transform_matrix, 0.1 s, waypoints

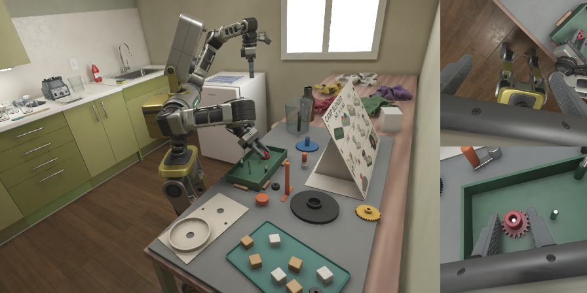R 414 -105 1001, 67 -37 -64, -49 -87 0, 38. L 376 145 1311, 0 0 -100, 0 -100 0, 110. Base. Camera 383 -1108 1589, -15 87 -47, 99 10 -12
right matrix: 0.561 -0.486 0.670 0.414 -0.315 -0.874 -0.370 -0.105 0.766 -0.004 -0.643 1.001; gripper: 0.038
left matrix: 1.000 0.000 0.000 0.376 0.000 -1.000 0.000 0.145 0.000 0.000 -1.000 1.311; gripper: 0.110
base: 0.000 0.000 0.000

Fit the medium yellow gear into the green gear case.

right matrix: 0.563 -0.486 0.668 0.417 -0.317 -0.874 -0.369 -0.117 0.763 -0.004 -0.646 1.034
